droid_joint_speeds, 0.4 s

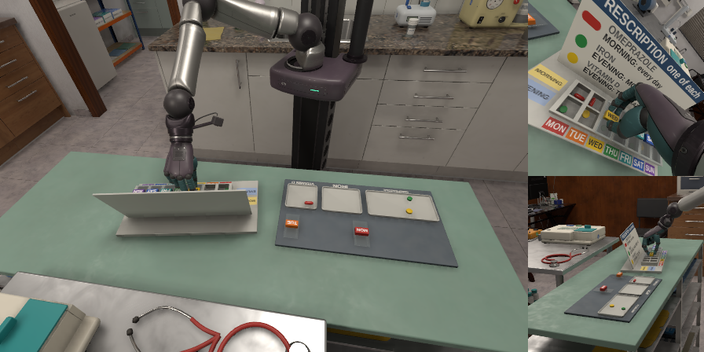R joints 54 72 59 87 -60 25 -12, 636 -80 856, 1 0 -100, 88 48 0, 16, tips 15 29 125, 24 60 126, 7 60 126, -10 42 57, -22 41 52. Torso joints 706. Base. Camera 988 385 1414, -61 -38 -69, -50 87 -4

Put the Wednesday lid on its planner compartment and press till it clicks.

[0.02, -0.11, 0.05, 0.06, 0.06, 0.05, 0.03, 0.70, 0.000, -0.010, 0.000, 0.000, 0.021, -0.001, 0.000, 0.022, -0.001, 0.001, -0.002, 0.011, -0.002, 0.000, 0.008, 0.000, 0.000, 0.000, 0.000]
